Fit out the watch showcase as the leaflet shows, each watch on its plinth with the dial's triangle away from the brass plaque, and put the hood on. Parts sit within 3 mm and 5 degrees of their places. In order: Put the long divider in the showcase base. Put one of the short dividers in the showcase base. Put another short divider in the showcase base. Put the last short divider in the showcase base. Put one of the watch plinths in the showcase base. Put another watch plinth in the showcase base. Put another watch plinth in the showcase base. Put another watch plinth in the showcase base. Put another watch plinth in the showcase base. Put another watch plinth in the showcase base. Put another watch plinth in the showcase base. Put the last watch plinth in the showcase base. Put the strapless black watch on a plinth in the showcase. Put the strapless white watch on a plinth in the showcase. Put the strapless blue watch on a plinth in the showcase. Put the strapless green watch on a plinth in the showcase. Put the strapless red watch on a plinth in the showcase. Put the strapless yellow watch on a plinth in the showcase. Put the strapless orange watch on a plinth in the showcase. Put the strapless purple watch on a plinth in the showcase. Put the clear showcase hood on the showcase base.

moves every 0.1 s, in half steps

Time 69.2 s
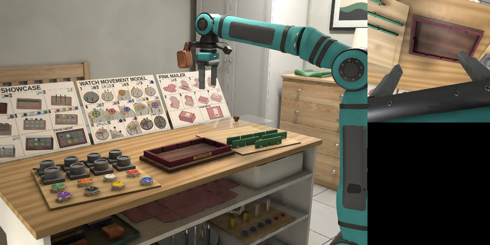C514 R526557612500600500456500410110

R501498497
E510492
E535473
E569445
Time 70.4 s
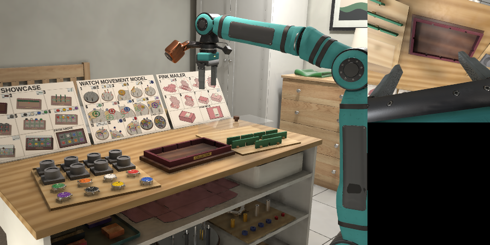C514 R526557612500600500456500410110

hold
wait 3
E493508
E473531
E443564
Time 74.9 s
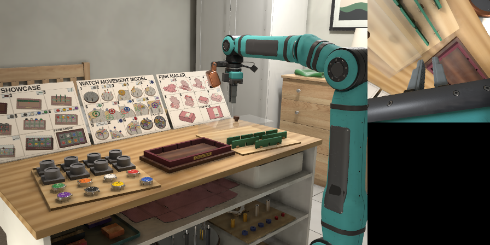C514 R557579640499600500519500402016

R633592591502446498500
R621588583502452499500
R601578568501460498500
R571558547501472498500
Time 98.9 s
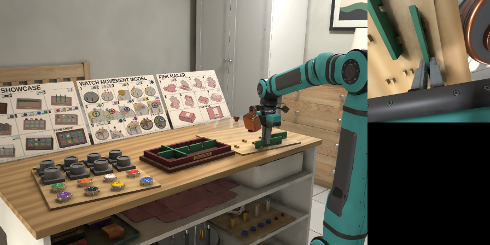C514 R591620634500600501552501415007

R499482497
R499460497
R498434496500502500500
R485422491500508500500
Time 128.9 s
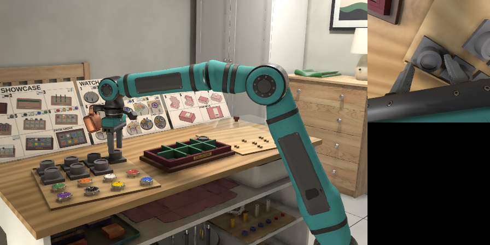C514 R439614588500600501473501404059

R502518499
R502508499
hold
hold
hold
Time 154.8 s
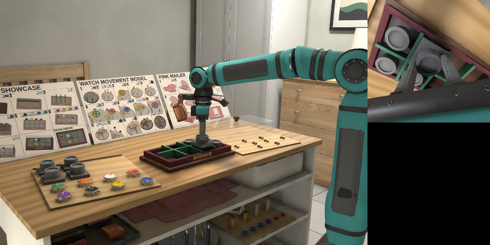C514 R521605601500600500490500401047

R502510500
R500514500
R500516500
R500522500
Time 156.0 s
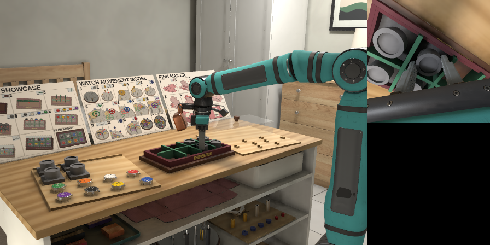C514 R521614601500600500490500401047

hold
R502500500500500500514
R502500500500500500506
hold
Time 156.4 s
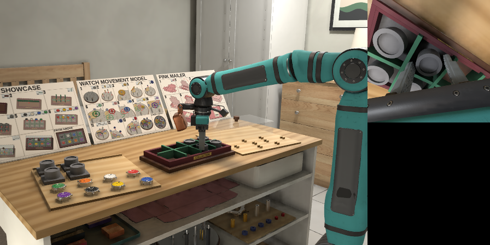C514 R521614601500600500490500400053

hold
R500492498
R500484498
R500472498
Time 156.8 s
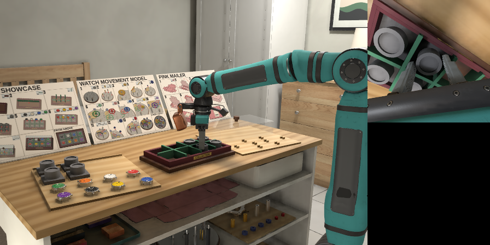C514 R521613601500600500490500401053

R500464498
R487464491
R468474481500502500500
R438488468
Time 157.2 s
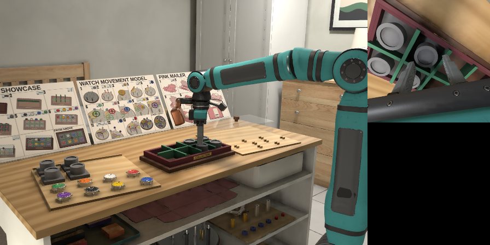C514 R518608599500600500489500401053

R409496453500504500500
R383498442500506500500
R368498435500508500500
R361498430498508502500
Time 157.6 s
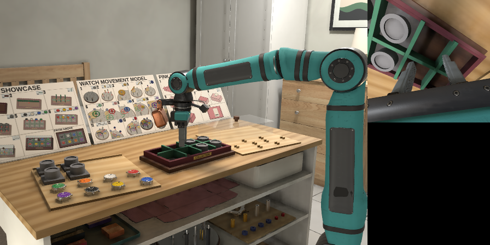C514 R502608592501600501487501401053

R357498428498508502500
R356498426
R355498428500506500500
R356498427500508500500
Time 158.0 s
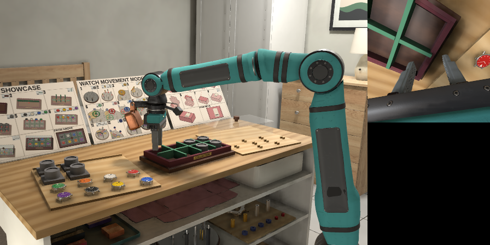C514 R478608580501600500483500401053

R356498428500508502500
R356498427498508502500
R355498429498508502500
R357498430498508500500
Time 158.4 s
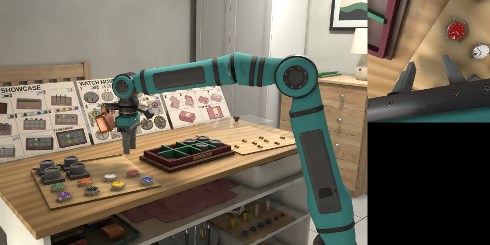C514 R452608567501600500478501402053

R355498429500508502500
R356498429500506502500
R359498430500506502500
R370502436498506500500
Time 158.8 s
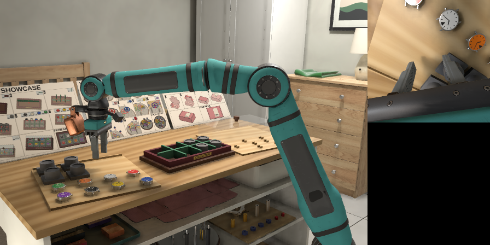C514 R428608556500600501474501403053

R388508445498506501500
R416512459
R447510473
R473506485
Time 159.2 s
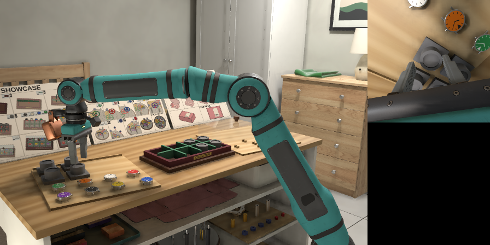C514 R414611549501600500472500404053

hold
hold
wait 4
R503498503
hold
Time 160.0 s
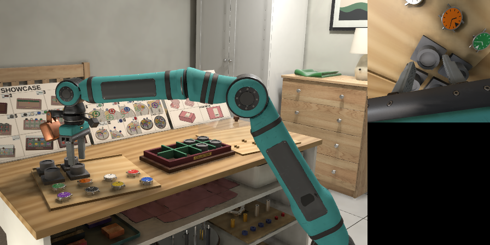C514 R413611548500600500472500404053

R503496503
hold
hold
R502496501500502500506
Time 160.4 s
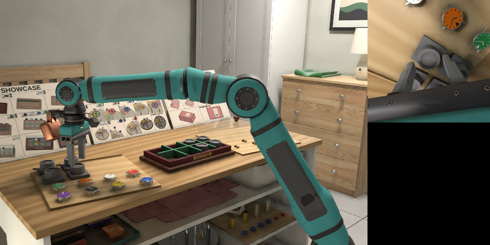C514 R413611549500600500472500404053

R502498501
R502504501501500502500
R502510501501498502500
R502520501
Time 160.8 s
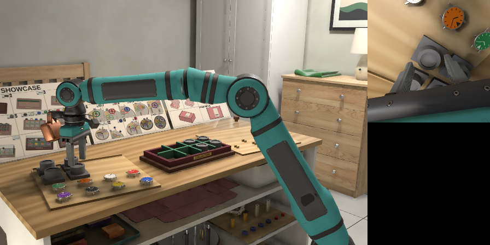C514 R413612549500600500472500404059

R502526501500498500500
R502526501
R502518501
R502508501
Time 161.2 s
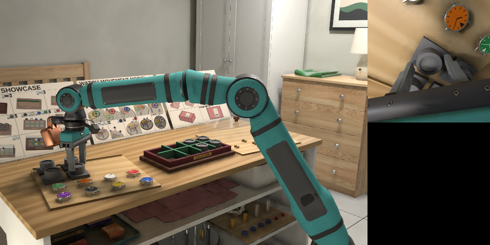C514 R413616549500600500473500404059

hold
hold
hold
R504496499500500500485
hold
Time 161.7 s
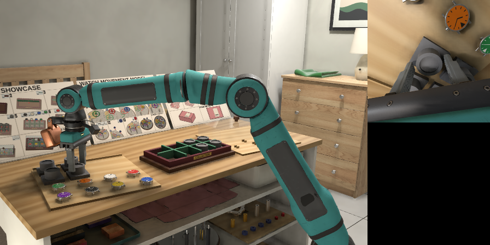C514 R413617549500600500473500404049

hold
R502498501
R502496501
R502486501500500500496
R502470501
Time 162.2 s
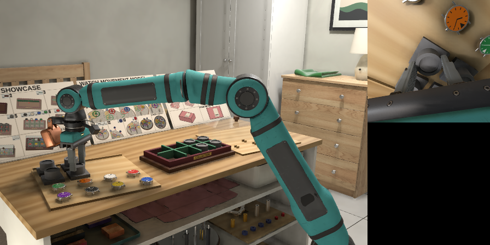C514 R413616549500600500473500404047

R505440503
R512420507
R533424522500498500500
R557444538500496500500
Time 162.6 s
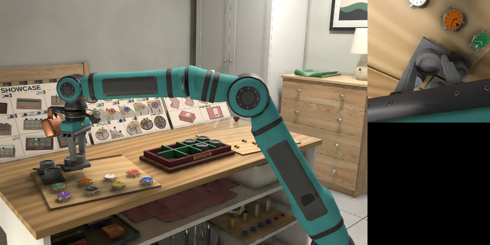C514 R415606550500600500473501404047

R590468562500494500500
R617484578500494500500
R636492590500492500500
R644496593500492500500
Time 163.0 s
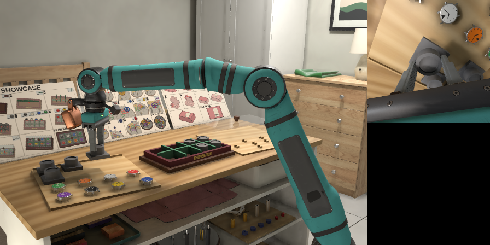C514 R431603561500600500476500403047

R645496596500490500500
R646496598500492500500
R646496597500492500500
R646496597502492500500
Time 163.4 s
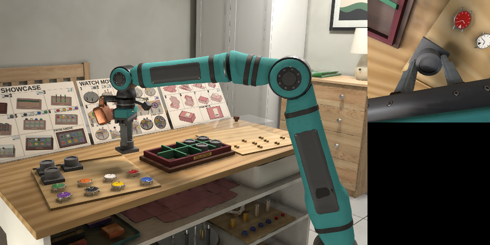C514 R454603577500600500481500402047

R645498596502490500500
R643496596502490500500
R641498594
R635498589500492498500
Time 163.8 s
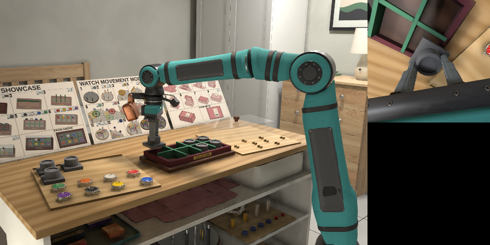C514 R478603593499600500486500401047

R613502573
R586504555502494498500
R552506534
R526506519
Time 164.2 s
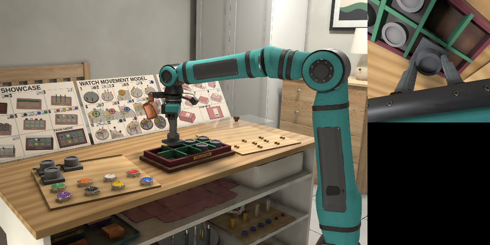C514 R494604603500600500489500401047

R511504507
hold
hold
hold
hold
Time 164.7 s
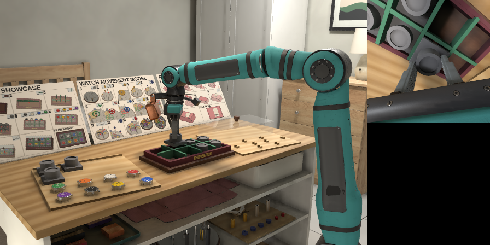C514 R495604604500600500490500401047

hold
R500498496
hold
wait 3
R502500498
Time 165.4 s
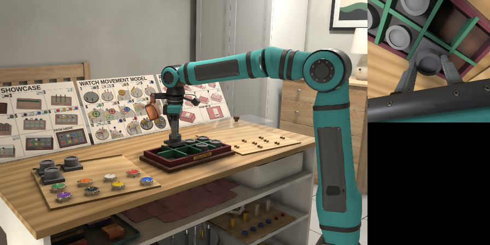C514 R494605604500600500490500401047

R502502498
R502506498
R502510498
R502514498
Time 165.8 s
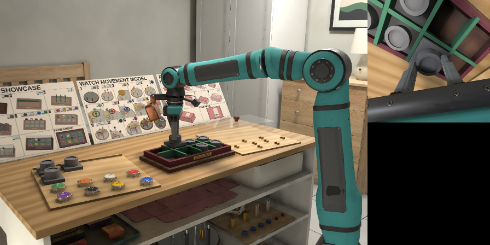C514 R495606604500600500490500401047

R502518496
R502520498
R502524498
R502526500
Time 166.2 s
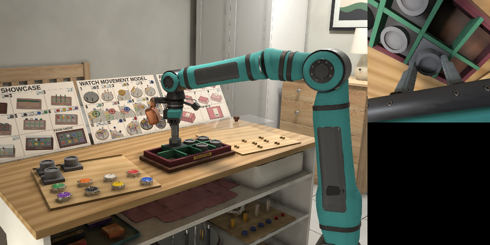C514 R495609603500600500490500401047

R502528498
R502522498
R500514498
R502506500
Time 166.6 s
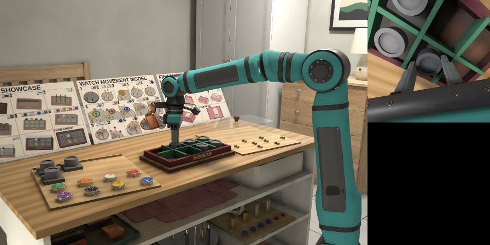C514 R495614603500600500490500401047

R502502500
hold
hold
R502500498500500500514
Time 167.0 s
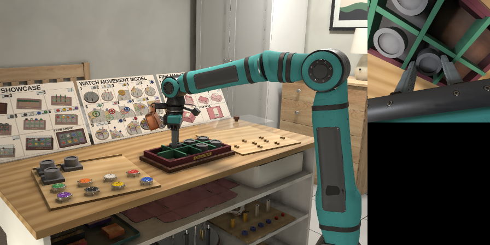C514 R495614603500600500490500401047

R502498498500500500506
hold
R502488498
R500478498
